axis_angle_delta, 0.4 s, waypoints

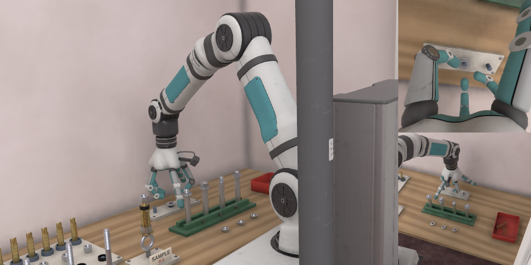R 579 -136 861, 0 0 -100, 76 66 0, 38, tips 0 -27 133, 112 -36 129, 16 22 133, -16 22 133, -113 -36 129. Camera -417 850 1337, 65 -73 -20, -76 -65 -5

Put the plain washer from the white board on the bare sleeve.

position: 0.0 0.0 -0.9; rotation: -0.05 0.99 0.16 0.1; gripper: 3.8; thumb: 0.0 0.1 0.0; index: 0.0 0.0 0.0; middle: 0.0 -0.1 0.0; ring: 0.0 0.0 0.0; little: 0.0 0.0 0.1
